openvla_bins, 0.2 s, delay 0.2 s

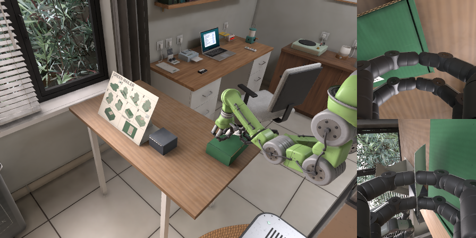R 336 70 1289, -73 -17 66, 17 89 42, 0, tips 18 -7 130, 18 5 130, -18 6 130, -18 -6 130. L 224 100 1241, -7 79 61, -87 25 -43, 0, tips 18 8 130, 18 -5 130, -18 -7 130, -18 6 130. Base. Camera 953, 7 -80 -60

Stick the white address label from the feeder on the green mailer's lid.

127 129 128 128 128 128 0 128 128 128 128 128 128 128 128 128 128 128 128 128 128 128 128 128 128 0 128 128 128 128 128 128 128 128 128 128 128 128 128 128 128
